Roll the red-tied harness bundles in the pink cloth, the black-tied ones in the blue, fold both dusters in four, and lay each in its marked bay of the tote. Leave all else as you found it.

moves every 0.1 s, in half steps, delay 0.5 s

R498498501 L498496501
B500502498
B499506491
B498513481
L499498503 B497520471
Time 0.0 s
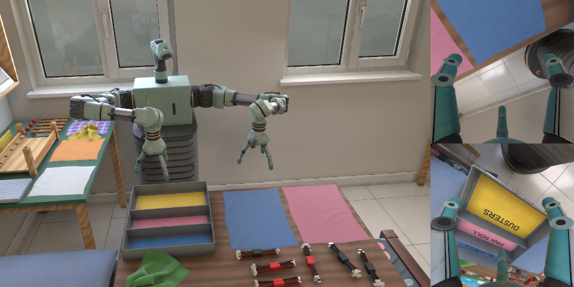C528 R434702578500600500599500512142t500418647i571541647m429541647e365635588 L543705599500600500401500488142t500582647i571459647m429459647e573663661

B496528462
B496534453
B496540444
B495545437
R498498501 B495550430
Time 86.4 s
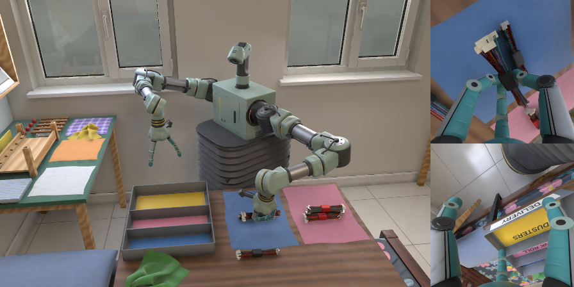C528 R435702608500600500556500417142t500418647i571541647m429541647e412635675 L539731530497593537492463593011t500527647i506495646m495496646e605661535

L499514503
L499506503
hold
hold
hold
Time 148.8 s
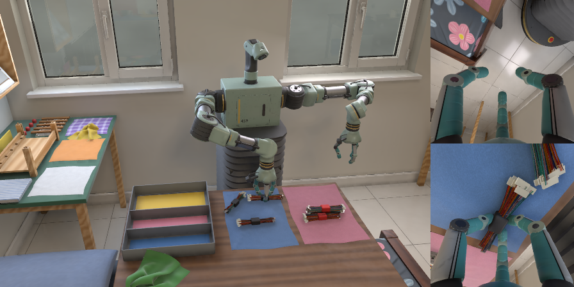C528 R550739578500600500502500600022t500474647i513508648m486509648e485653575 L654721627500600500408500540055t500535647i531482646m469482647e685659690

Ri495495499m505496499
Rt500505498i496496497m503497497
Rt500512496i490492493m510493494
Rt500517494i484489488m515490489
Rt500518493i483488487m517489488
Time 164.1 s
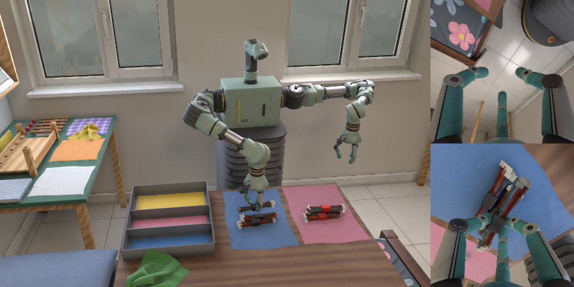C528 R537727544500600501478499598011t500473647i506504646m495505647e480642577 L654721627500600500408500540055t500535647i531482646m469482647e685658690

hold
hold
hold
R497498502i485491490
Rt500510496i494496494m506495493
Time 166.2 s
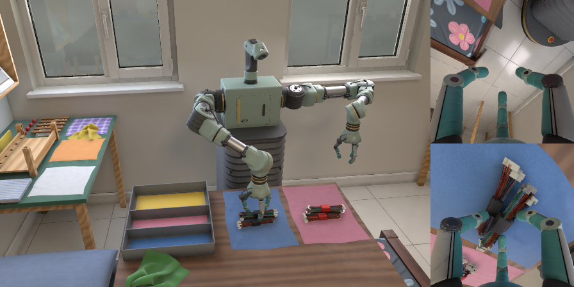C528 R538733542500600500485500599055t500464647i531518646m469518646e482646576 L654721627500600500408500540055t500535647i531482646m469482647e685658690

R498470504
R500446504
R500430504
R502430506
R500440504
R500460504
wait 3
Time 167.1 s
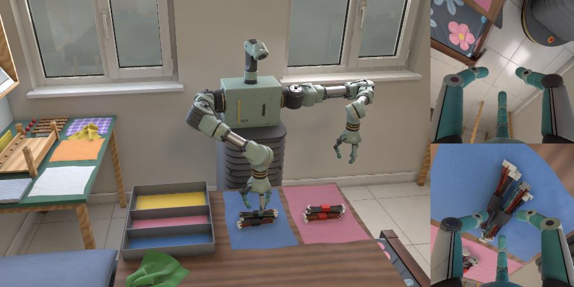C528 R538723542500600500485500599055t500464647i531518646m469518646e481640577 L654721627500600500408500540055t500535647i531482646m469482647e685658690

hold
B501503500
B503512500
R498498501 B506526500
B509540500
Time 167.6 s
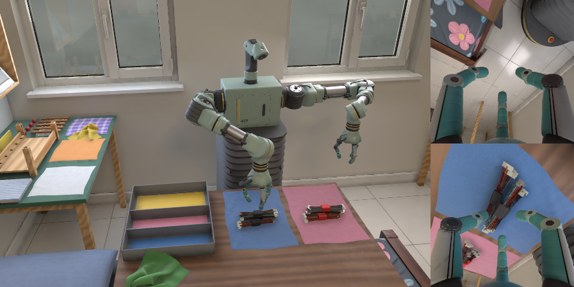C528 R538719543500600500485500599055t500464647i531518646m469518646e481637578 L654721627500600500408500540055t500535647i531482646m469482647e685658690

B511551500
B513558499
B514561499
B514559499
B512554500
B510544499
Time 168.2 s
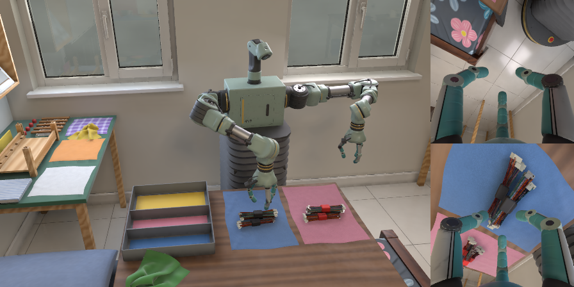C528 R552719541500600500485500599055t500464647i531518646m469518646e495638576 L668720625500600500408500540055t500535647i531482646m469482647e700658689

B507532499
B504518500
hold
hold
hold
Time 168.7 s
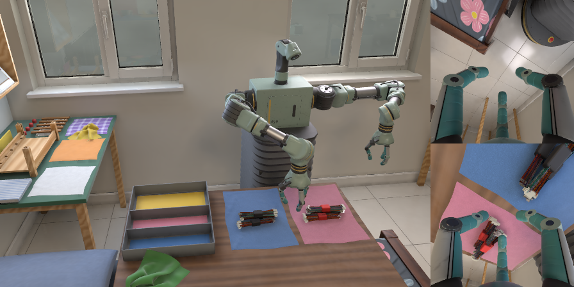C528 R579719538500600500485500599055t500464647i531518646m469518646e522637573 L695721622500600500408500540055t500535647i531482646m469482647e728658685

hold
hold
hold
hold
hold
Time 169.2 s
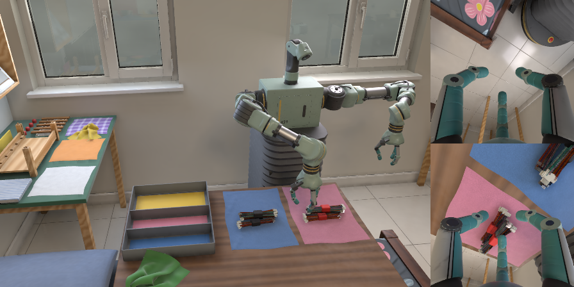C528 R584719537500600500485500599055t500464647i531518646m469518646e527637573 L700720621500600500408501540055t500535647i531482646m469482647e732658684

hold
hold
hold
Lt500509500i497502501m504502501
hold
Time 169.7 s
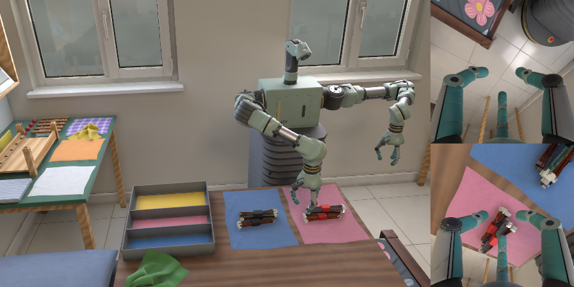C528 R585719537500600500485500599055t500464647i531518646m469518646e527637573 L701721621500600500408500540055t500535647i531482646m469482647e732658684

Lt500508499i497502501
Lt500504500i497502501m504502501
Li496502501m504502501
hold
Li496502501m504502501
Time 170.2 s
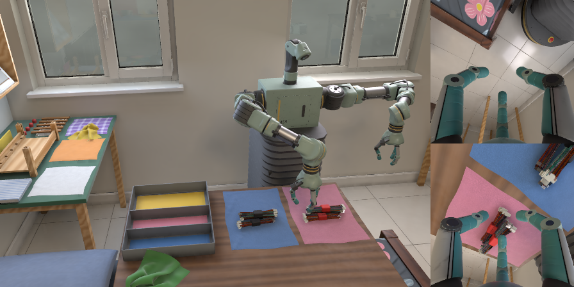C528 R585719537500600500485500599055t500464647i531518646m469518646e527637573 L701721621500600500408500540056t500543647i529483647m472484648e732658684

Li496502501m504502501
hold
Li496502501m504503500
Li496503501m505503500
Li495503500m505503499
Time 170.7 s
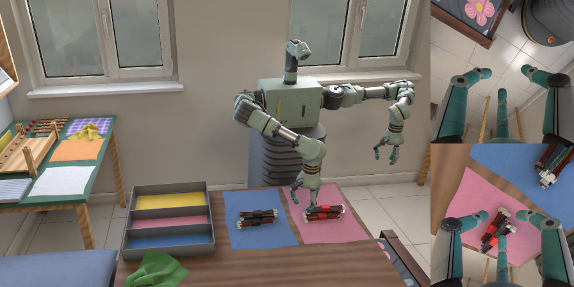C528 R585719537500600500485500599055t500464647i531518646m469518646e527637573 L701721621500600500408500540051t500545647i524486649m477486649e732658684

Li494504499m506503499
Li493504498m506503498
Rt500491500i496498501m503498501 Li493504498m506503499
Li493504498m506503499
Rm503498501 Li495503498m504503499
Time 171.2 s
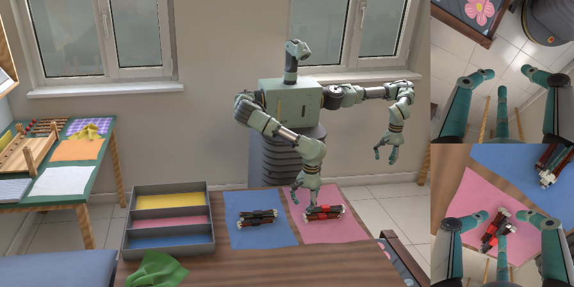C528 R584719537500600500485500599055t500464647i531518646m469518646e527637573 L701721621500600500408500540042t500545647i519489650m483490649e732658684

Ri496498501m504498501 Lm503502499
hold
Ri496498501m504498501
Ri496498501m504498501
hold
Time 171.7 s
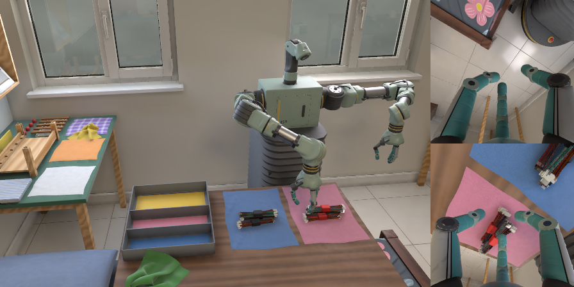C528 R584719537500600500485500599056t500456647i528516647m472516647e527637573 L701721621500600500408500540029t500545647i510494647m490494647e732658684

Ri496498501m504498501
Ri497498501m504498501
Ri496497500m504498500
Ri495497499m505497499
Ri494497499m506497499
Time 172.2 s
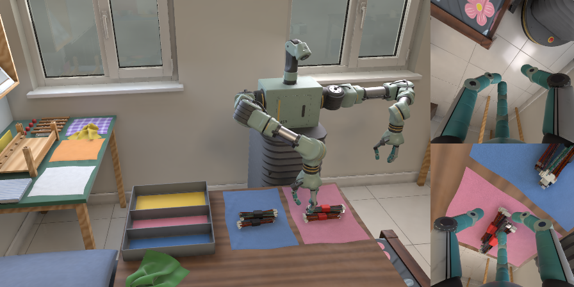C528 R585719537500600500485500599050t500455647i523514649m476514649e527637573 L701721621500600500408500540028t500545647i509495647m491495647e732658684

Ri494497499m505497499
Ri494497499m505497499 L497496499
R497498499500502500500i494496498m505497499 L491494489500492500500
R498498497500504500500i495497498m505497499 L482492476500484500500
R498498494500508500500m505497499 L469488456500470500500
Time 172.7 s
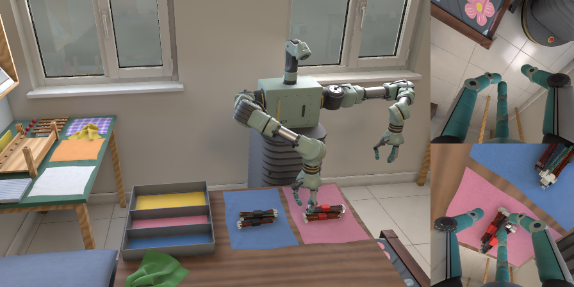C528 R585719537500600500485500599041t500455647i517510649m482510649e527637573 L701721621500600500408500540028t500545647i509495647m491495647e732658684

R499498491500512500500 L458486439500460500500
R500498488500514500500 L449484428500452500500
R500500488500514500500 L446484423500448500500
R500500488500514500500 L446486423500446500500
R500500488500514500500 L446486423499446498500
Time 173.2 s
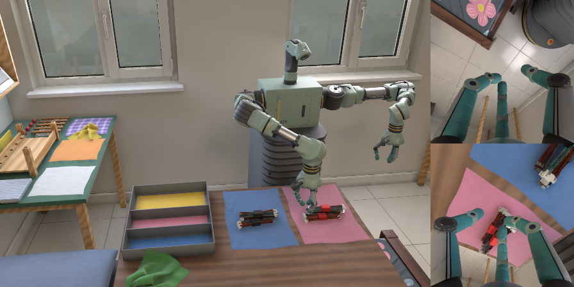C528 R585719537500600500487500599029t500455647i509506647m490506647e528638573 L698720617500600500405500531028t500545647i509495647m491495647e733660680

R500500488499516498500 L447488425499448498500
R500500488499516498500 L447488425499448498500
R500500488499516498500 L448490426500448500500
R500500488500514500500 L448490426498446501500
R501502490500514500500 L449492428498446501500
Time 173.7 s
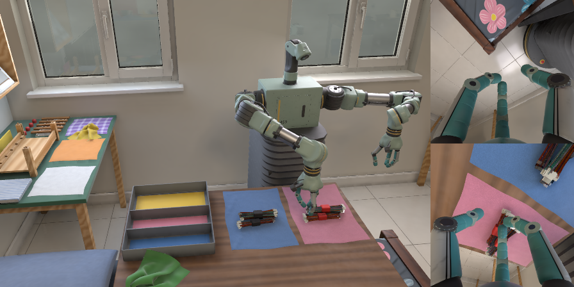C528 R585719534500600500496500600027t500455647i509505647m492505647e529639572 L690718604500600500400500501028t500545647i509495647m491495647e732665659

R500502488500514500500 L447492429498446501500
R500502488500514500500 L449494431500448500500
R500502488500514500500 L449494431500448500500
R500502488500514500500 L450496433499448498500
R501504490500516500500 L450496433499446498500
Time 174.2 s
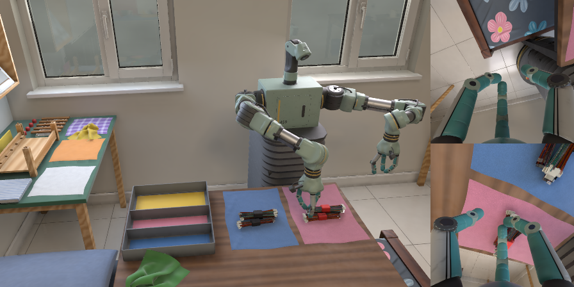C528 R585720531500600500506500600027t500455647i509505647m492505647e531640572 L680716589500600500406500466028t500545647i509495647m491495647e727669640

R500502488500516500500 L451496434499446498500
R501504490500516500500 L451496434500446500500
R500504488500514500500 L452498436500448500500e448500434
R501504490500514500500 L450498437498448501500e448498438
R500504488499516498500 L451500439497448499500e452486443
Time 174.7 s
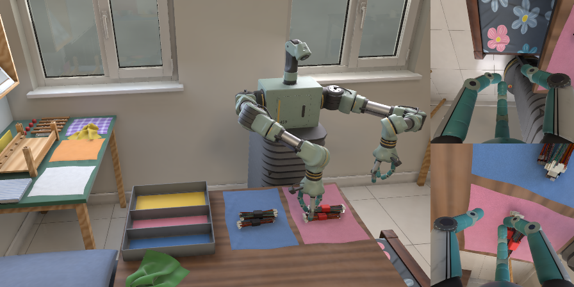C528 R586721529500600500517500599027t500455647i509505647m492505647e532641571 L670716574500600500426500432028t500545647i509495647m491495647e718672624

R501504490499516498500 L452500440497446499500
R501504490499516498500 L452502440499446498500
R501504490500516500500 L452504440500446500500
R501506490500516500500 L452508440500448500500e440500448
R500508488500518500500 L453510442500448500500e441500452
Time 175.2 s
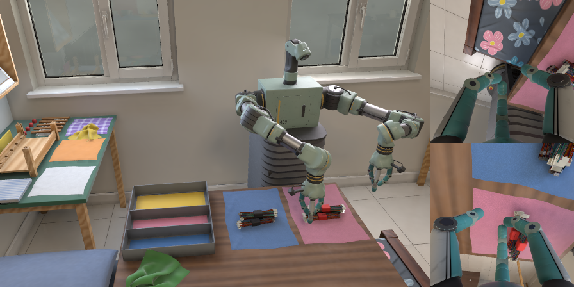C528 R586722526500600500527500596027t500455647i509505647m492505647e535643571 L661716561500600500455500411028t500545647i509495647m491495647e709672612

R501510490500518500500 L454512444499448498500e443492456
R501510490498518501500 L454514444497448499500
R501510490498516501500 L454516444497446499500
R501510490498516501500 L456520445498446501500e436508460
R501510490500516500500 L456520445500446500500e433506462
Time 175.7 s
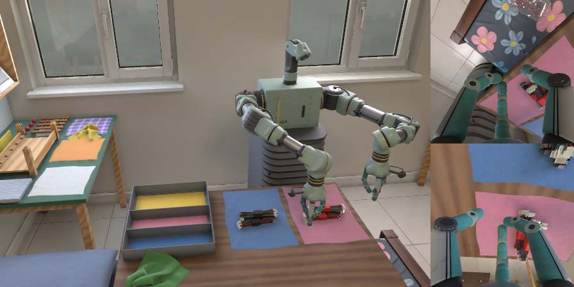C528 R587724524500600500536500593027t500455647i509505647m492505647e537645571 L653717550500600501486501401028t500545647i509495647m491495647e699672602

R501512490500516500500 L457522447500448500500e432506465
R501512490500518500500 L455522448500448500500e427506464
R501512490500518500500 L456524450499448498500e427504468
R502514492500518500500 L457528452499446498500
R502514492499516498500 L457528452497446499500
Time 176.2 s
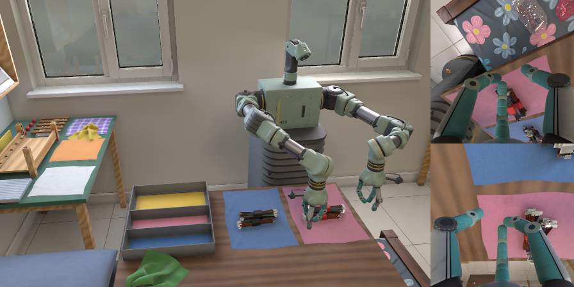C528 R587726521500600500547500588027t500455647i509505647m492505647e539648570 L645721539500600500521500402028t500545647i509495647m491495647e687672594

R502514492499516498500 L457528452498448501500
R502514492499516498500 L459528455498450501500e416508473
R500510493500514500500 L465524461500456500500e423498480
R500508496500512500500 L473518470499464498500e436496486
L484510482e453502490
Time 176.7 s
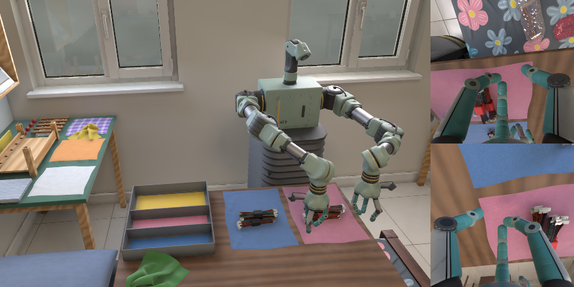C528 R588729519500600500557500582027t500455647i509505647m492505647e542651570 L637726528500600501554500416028t500545647i509495647m491495647e674673588

L491504494e473502496
Le485504498
R500498504
hold
hold
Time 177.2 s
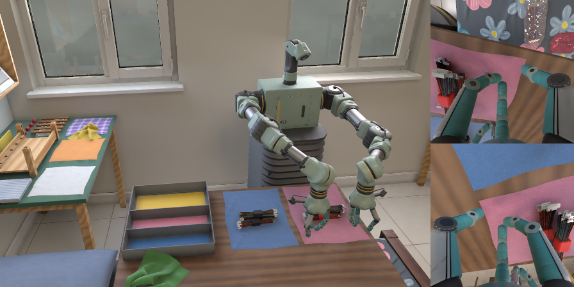C528 R588732517500600500564499577027t500455647i509505647m492505647e544654570 L630731521500600501576500435028t500545647i509495647m491495647e661673584

hold
hold
R499496506
L500496504
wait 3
R498502504 L500502504
R498508504 L500508504
R498518504 L500518504
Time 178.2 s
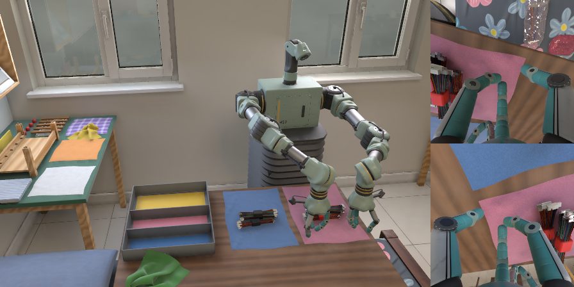C528 R588732517500600500564500577027t500455647i509505647m492505647e544654570 L630732520500600500576500436028t500545647i509495647m491495647e661674584

R499524506 L500524504
R499528506 L500528504
R497530507 L500530504
R497526507 L500526504
R498520504 L500520504
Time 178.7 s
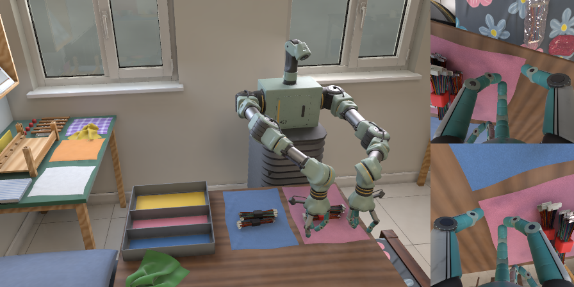C528 R588733517501600500564499577027t500455647i509505647m492505647e544655570 L630733520500600500576500436028t500545647i509495647m491495647e661675584

L499512503
hold
hold
hold
hold
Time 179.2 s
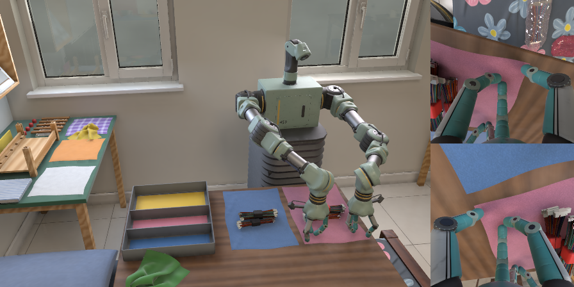C528 R588739517500600500564499577027t500455647i509505647m492505647e545659570 L630739521500600500576500435028t500545647i509495647m491495647e661678585

hold
hold
hold
hold
hold
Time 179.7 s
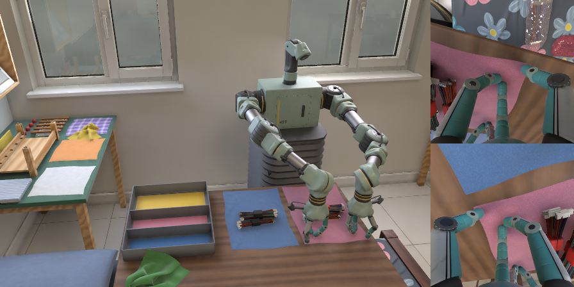C528 R588739517501600500564500577027t500455647i509505647m492505647e545659570 L630739521500600500576500435027t500545647i509495646m492495646e660678585

hold
hold
Rt500503500i497498500m503498500 Lt500497500i497501500m503502500
Rt500505500i496498500m504497500 Lt500495500i496502500m504502500
Ri496497500m504497500 Li496502500
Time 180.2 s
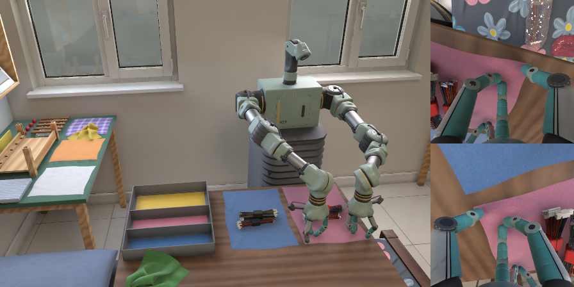C528 R588739517501600500564500577027t500455647i509505647m492505647e545659570 L630739521500600500576500435027t500545647i509495646m492495646e660678585

Rt500505500i495497500m505497500 Lt500495500i495502500m505503500
Rt500505500i495497499m506497499 L502502503500498500500t500494500i495503500m501500500
Rt500505500i494497499m502499499 Li495503499
Rt500505500i494497499 Lt500494500i494503499m500500499
R495504503t500505500 Lt500494500
Rt500505500 Lt500494500i496502499
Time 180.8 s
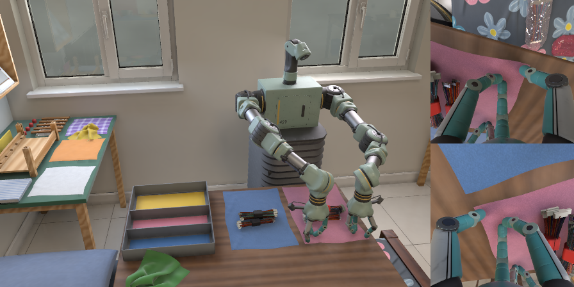C528 R588739517501600500564499577020t500460647i507503647m494503648e545659570 L630739520500600500576500435020t500540647i506497647m494497647e660678585

Rt500505500 Lt500494500
Rt500505500 Lt500494500
Rt500505500 Lt500494500
Rt500505500 Lt500494500
Rt500505500 Lt500494500
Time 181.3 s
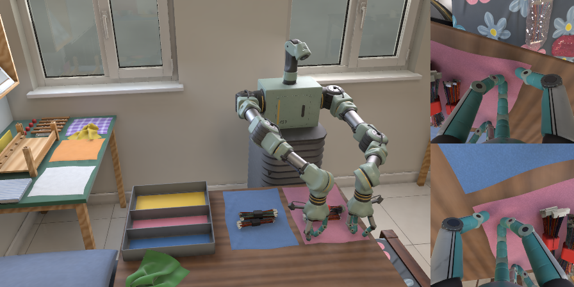C528 R588739517501600500564499577014t500468647i504501648m492503648e545659570 L630739521500600500577500436014t500531647i503499648m491497648e660678585

Rt500505500 Lt500494500
Rt500505500 Lt500494500
Rt500505500 Lt500494500
Rt500505500 Lt500494500
Rt500505500 Lt500494500
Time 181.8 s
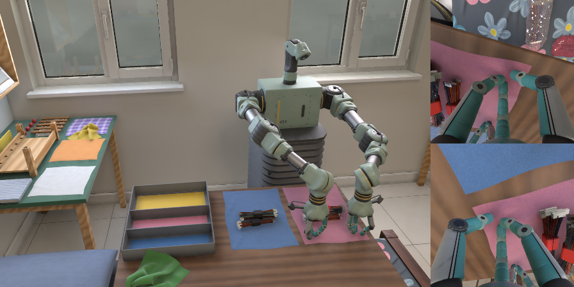C528 R588739517501600500564499577008t500476647i504501648m492503648e545659570 L630739521500600500577500436008t500522647i503499648m491497648e660678585

Rt500505500 Lt500494500
Rt500505500 Lt500494500
Rt500505500 Lt500493499
Rt500505500 Lt500492499
Rt500506500 Lt500492499
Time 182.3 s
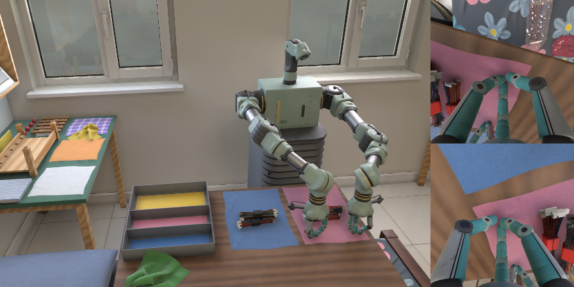C528 R588739517501600500564499577004t500483647i504501648m492503648e545659570 L630739521500600500577500436002t500514647i503499648m491497648e660678585

Rt500506499 Lt500492498
Rt500507499 Lt500493496i493506495m509503496
Rt500508499 Lt500487492i485511489m517509490
Lt500481488i478515483m524513484
Rt500506498i495497498m506498498 L500504504t500480488i477515481m524513483
Rt500510494i488492492m514493492
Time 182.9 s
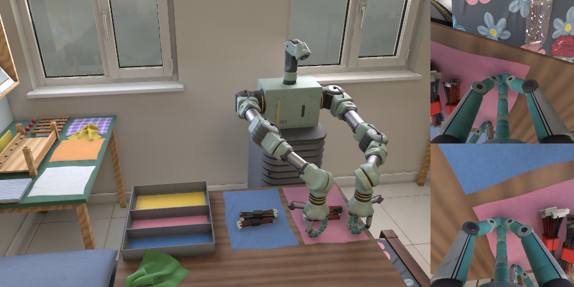C528 R588739517501600500564500577000t500492649i504503649m491504649e545659570 L630739521500600500577500436000t500507648i503497648m492497648e660678585

Rt500516490i481488486m521488486 Li477515482
Rt500520487i476484480m526486481
Rt500520488i476485481
Rm525487482
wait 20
R500500504 L499500503
R500496504 L499496503
R500490504 L499490503
R499484503 L499482503
R499480503 L500478504
R498480504 L500478504
R499486506
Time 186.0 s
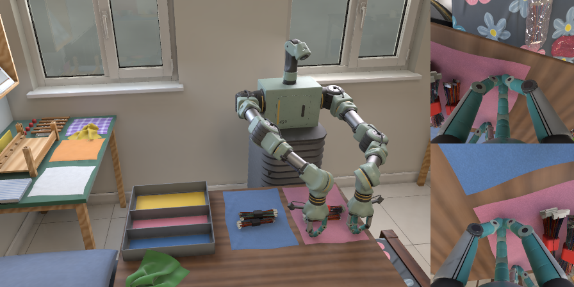C528 R588739517500600500564500577000t500494648i503503648m493502648e545659570 L630739521500600500577500436000t500506648i502496648m492498647e661678585

hold
Rt500504498i497497497m507498497 Lt500491495i492507493m512504494
Rt500503498i499498497m504498497 Lt500492496i494506494m511504495
Rt500502499i500499498m503499498 Lt500495497i497504496m507502497
Rt500503498i497498497m505497497 Lt500497498i498503497m505502497
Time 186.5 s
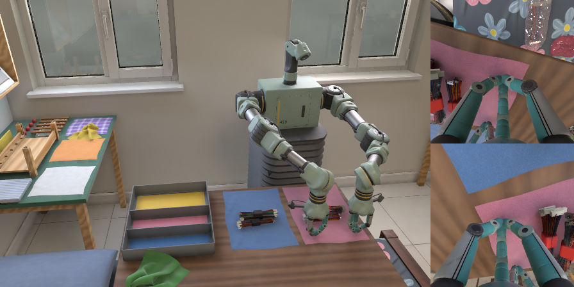C528 R588737517500600500564500577000t500494648i503504648m493502648e544657570 L630736521500600500577500436000t500506648i502496648m492498647e661677585

Rt500505497i495496496m507496496 Li497504497
Lt500495497i495504496m506503496
Li495504497
Rt500494499i506502500m495503500
hold
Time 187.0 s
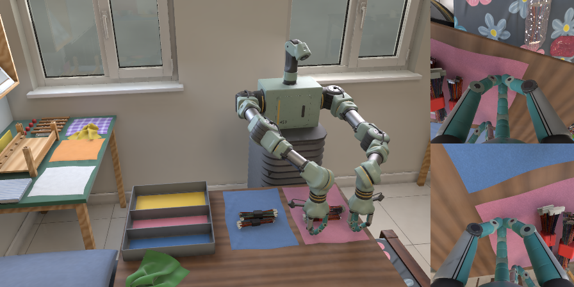C528 R588736517500600500564500577000t500493648i505505648m492504648e544657570 L630736521500600500577500436000t500507648i505495648m492497648e661676585

Rt500494499m496503500
Rt500491501i502501500m499501499
Rt500490502i500499499m501500499
Rt500489502
Rt500489502
Rt500489501
Rt500489501 Lt500496498
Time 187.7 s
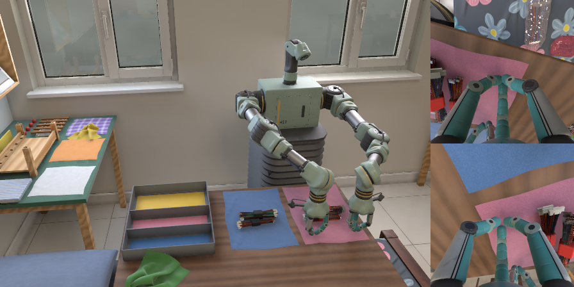C528 R588736517500600500564500577010t500486646i510507647m488506647e544657570 L630736521500600500577500436000t500507647i505495647m492497647e661676585

Rt500489500
Rt500489500
Rt500489500
Rt500488499
Rt500489499 Li496504497
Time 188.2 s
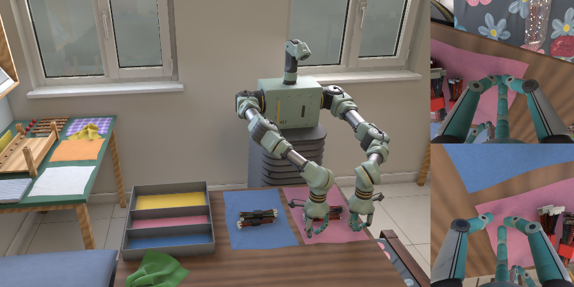C528 R588736517500600500564500577020t500468649i510505646m489506647e544657570 L630736521500600500577500436000t500507647i504495647m492497647e661676585

Rt500489498 Lt500496498m505503497
Rt500489498 Lt500506500i505498500m497498500
R502496506 Lt500519500i522489501m481488501
R503498508 Lt500536500i532483500m475485500
R504498509 Lt500528500i529484500m473484500
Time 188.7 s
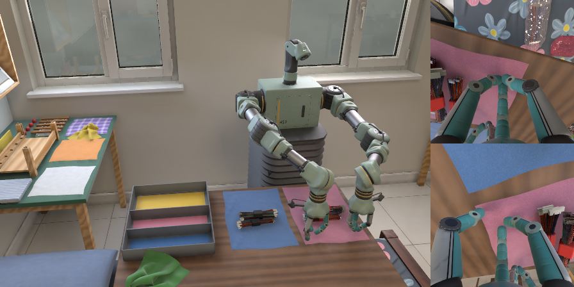C528 R588736517500600500564500577031t500453649i510505646m489506647e544657570 L630736521500600500577500436000t500507647i504495647m492497647e661676585

R505498511 Lt500520499i518490499
R505498511502500499500 Lt500507499m491494499
R505498511 L501496502
R505498511 Li501500500
R506498513 Li500501500
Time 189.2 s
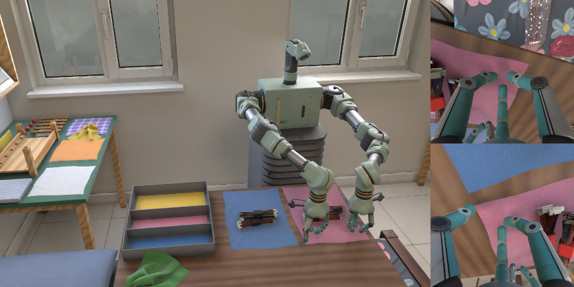C528 R588736518500600500564500577039t500440646i510505646m489506647e544657570 L630736521500600500577500436054t500537648i530482648m471484648e661676585

R505498511 Lt500499500m501500500
R502498511
R501498509502500499500
hold
hold
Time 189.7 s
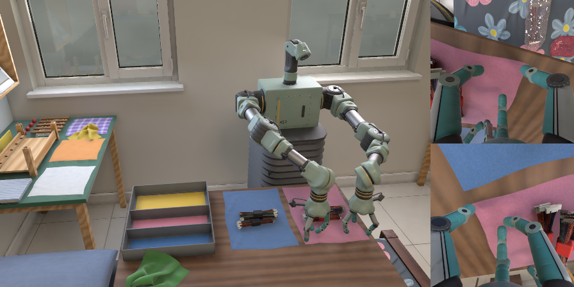C528 R590737519501600501564499577039t500440646i510505646m489506647e544657570 L631736520500600500577500436072t500544647i538478647m462478647e661676584

R500498504 L502498503
hold
hold
hold
hold
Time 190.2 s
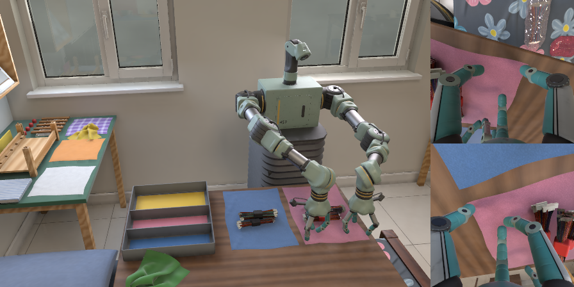C528 R590737520501600502564498577039t500440646i510505646m489506647e544656570 L630736520500600500577500436071t500543647i538478647m463479647e661676584

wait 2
R498498504 L498498504
R498500504 L498502504
R498504504 L498506504
R498508504 L499510503
R499510503 L499512503
R499508503 L499512503
R499506503 L499510503
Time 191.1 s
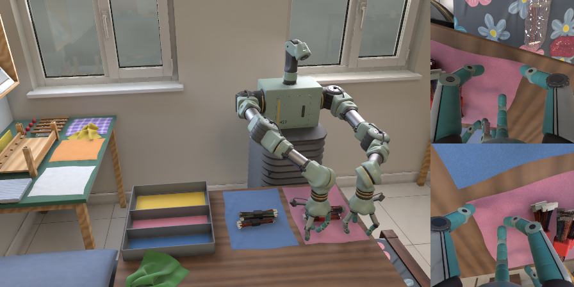C528 R590737520501600502564498577039t500440646i510505646m489506647e544657570 L631736520500600500577500436071t500543647i538478647m463479647e661676585

R499504503 L499506503
hold
Li499501500
hold
hold
